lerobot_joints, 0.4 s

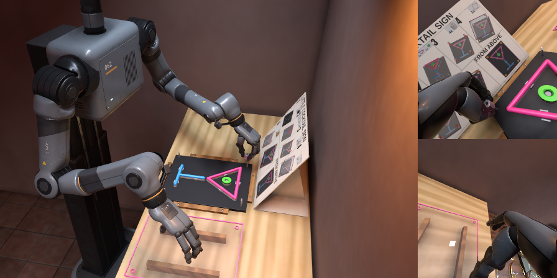R joints -8 18 -1 126 6 -83 23, 482 -335 170, 0 1 -100, 97 -26 0, 96, tips 17 -13 122, 29 106 123, 6 107 125, -18 107 121. L joints -2 31 -26 113 8 -63 33, 512 211 72, -1 -1 -100, -100 7 1, 8, tips 16 -31 124, 24 -58 125, 6 -54 125, -14 -43 56. Torso joints 814. Base. Camera 798 -937 1006, -29 75 -59, 93 37 1
{"right_j1.pos": -7.6, "right_j2.pos": 18.0, "right_j3.pos": -0.7, "right_j4.pos": 126.2, "right_j5.pos": 5.6, "right_j6.pos": -82.7, "right_j7.pos": 22.9, "right_grip.pos": 100, "right_thumb_x.pos": 16.9, "right_thumb_y.pos": -12.8, "right_thumb_z.pos": 121.9, "right_index_x.pos": 29.1, "right_index_y.pos": 106.0, "right_index_z.pos": 123.5, "right_middle_x.pos": 5.6, "right_middle_y.pos": 107.1, "right_middle_z.pos": 124.6, "right_ring_x.pos": -18.0, "right_ring_y.pos": 106.9, "right_ring_z.pos": 121.0, "left_j1.pos": -2.0, "left_j2.pos": 31.1, "left_j3.pos": -26.3, "left_j4.pos": 112.8, "left_j5.pos": 8.3, "left_j6.pos": -63.4, "left_j7.pos": 32.9, "left_grip.pos": 9, "left_thumb_x.pos": 16.0, "left_thumb_y.pos": -31.1, "left_thumb_z.pos": 124.3, "left_index_x.pos": 24.5, "left_index_y.pos": -57.9, "left_index_z.pos": 124.7, "left_middle_x.pos": 5.6, "left_middle_y.pos": -53.9, "left_middle_z.pos": 124.8, "left_ring_x.pos": -13.5, "left_ring_y.pos": -42.6, "left_ring_z.pos": 56.1, "t1.pos": 814.4, "forward.pos": 0.0, "left.pos": 0.0, "turn_left.pos": 0.0}

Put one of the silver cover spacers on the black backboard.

{"right_j1.pos": -7.6, "right_j2.pos": 18.0, "right_j3.pos": -0.7, "right_j4.pos": 126.2, "right_j5.pos": 5.6, "right_j6.pos": -82.7, "right_j7.pos": 22.9, "right_grip.pos": 100, "right_thumb_x.pos": 16.8, "right_thumb_y.pos": -12.7, "right_thumb_z.pos": 121.9, "right_index_x.pos": 29.1, "right_index_y.pos": 105.9, "right_index_z.pos": 123.5, "right_middle_x.pos": 5.6, "right_middle_y.pos": 107.0, "right_middle_z.pos": 124.6, "right_ring_x.pos": -18.0, "right_ring_y.pos": 106.8, "right_ring_z.pos": 121.1, "left_j1.pos": -1.5, "left_j2.pos": 31.2, "left_j3.pos": -26.0, "left_j4.pos": 111.6, "left_j5.pos": 8.9, "left_j6.pos": -62.6, "left_j7.pos": 32.5, "left_grip.pos": 0, "left_thumb_x.pos": 17.3, "left_thumb_y.pos": -44.8, "left_thumb_z.pos": 120.4, "left_index_x.pos": 23.5, "left_index_y.pos": -50.0, "left_index_z.pos": 121.8, "left_middle_x.pos": 5.6, "left_middle_y.pos": -47.8, "left_middle_z.pos": 121.8, "left_ring_x.pos": -13.4, "left_ring_y.pos": -42.6, "left_ring_z.pos": 56.0, "t1.pos": 814.4, "forward.pos": 0.0, "left.pos": 0.0, "turn_left.pos": 0.0}
